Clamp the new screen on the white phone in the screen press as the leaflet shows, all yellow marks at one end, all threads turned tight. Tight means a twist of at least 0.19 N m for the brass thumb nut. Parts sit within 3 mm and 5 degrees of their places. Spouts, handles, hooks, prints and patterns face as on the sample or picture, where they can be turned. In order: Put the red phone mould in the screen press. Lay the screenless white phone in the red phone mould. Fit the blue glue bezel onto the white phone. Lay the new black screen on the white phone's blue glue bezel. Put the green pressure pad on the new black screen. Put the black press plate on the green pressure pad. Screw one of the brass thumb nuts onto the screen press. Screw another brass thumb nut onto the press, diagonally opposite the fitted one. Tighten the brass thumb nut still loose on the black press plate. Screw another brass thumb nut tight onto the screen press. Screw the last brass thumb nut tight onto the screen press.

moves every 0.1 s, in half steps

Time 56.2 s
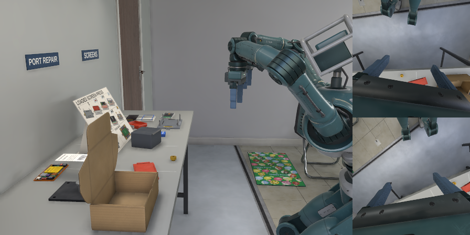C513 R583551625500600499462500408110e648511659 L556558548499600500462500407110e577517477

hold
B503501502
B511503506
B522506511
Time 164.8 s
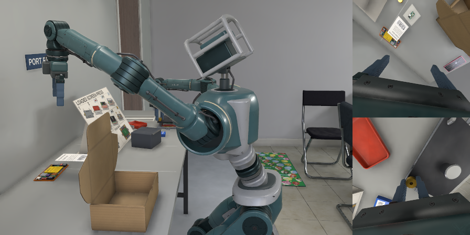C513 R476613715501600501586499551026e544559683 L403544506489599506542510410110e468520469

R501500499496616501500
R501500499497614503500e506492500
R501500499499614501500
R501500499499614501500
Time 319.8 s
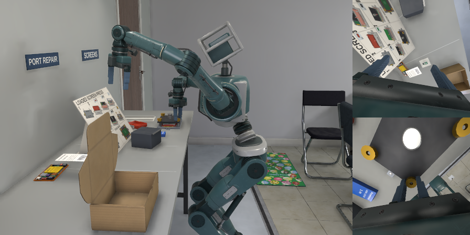C513 R502612712499600498577502564026e516563786 L438544586488599503564510424110e511519566

R504502501497574497500
R504500501499538499510
R503500500499514499507
hold
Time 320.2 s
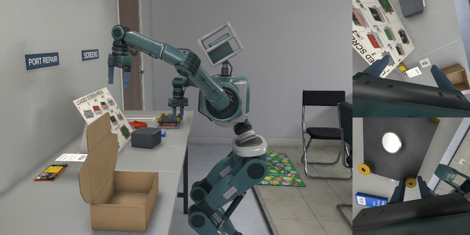C513 R503612712499600498591502542033e517561787 L439544586488599503564510424110e511520567

hold
R500500500500492500500
R500500500501454501500
R500500500501412501500
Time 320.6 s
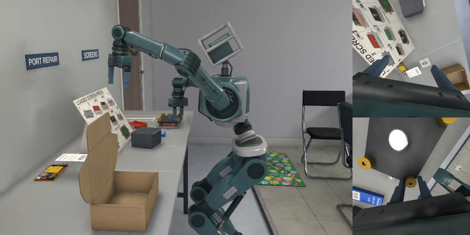C513 R503612712499600498579502561033e517562787 L439544586488599503564510424110e511520567

R500502500503390503500
R500500500501386504500e501502501
R500500500501386504500
R500500500501384501500
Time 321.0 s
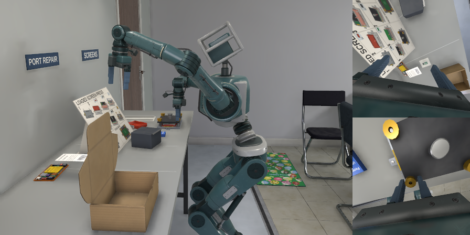C513 R503612712499600498508502600033e517563787 L439544586487599503564510424110e511519566

R500500500501384501500
R500500500503386503500
R500500500501384504500e501500501
R500500500503384503500
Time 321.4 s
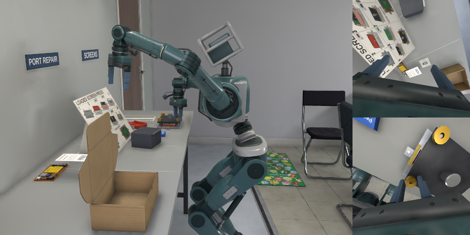C513 R503612712499600498440501580033e517565787 L439544586488599503564510424110e511520566

R500500500503384503500
R500500500501386501500
R500500500501386501500
R500500500501386504500
